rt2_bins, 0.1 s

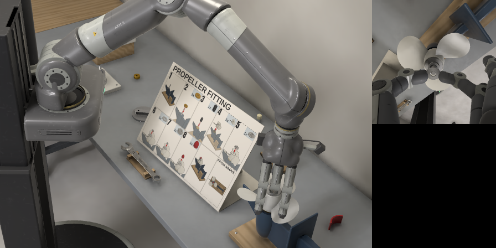R 642 -270 240, 0 3 -100, -25 -97 -3, 18, tips 0 -23 158, 30 101 173, 0 18 160, -30 108 170. Base. Camera 318 -1370 1308, 6 78 -62, 100 -3 5

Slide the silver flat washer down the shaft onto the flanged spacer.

0 128 128 126 128 128 128 249 128 128 128 128 128 128 128 128 128 128 128 128 128 128 128
